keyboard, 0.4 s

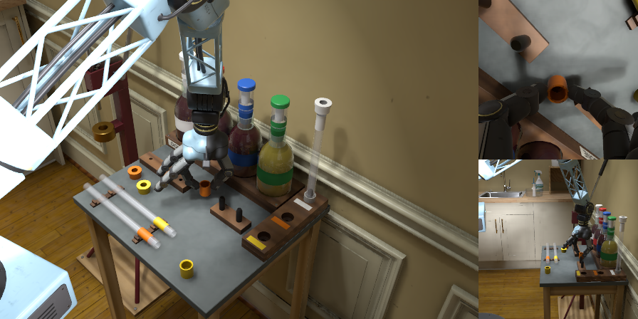R -78 882 979, -4 100 0, -100 -4 -2, 24, tips 0 -26 175, 30 118 163, 0 22 177, -30 117 162. Camera 935, 1 63 77, 100 -1 0

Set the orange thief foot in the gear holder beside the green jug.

> d50 r59 s45 x15 index 0 -10 6 ring 0 -10 6
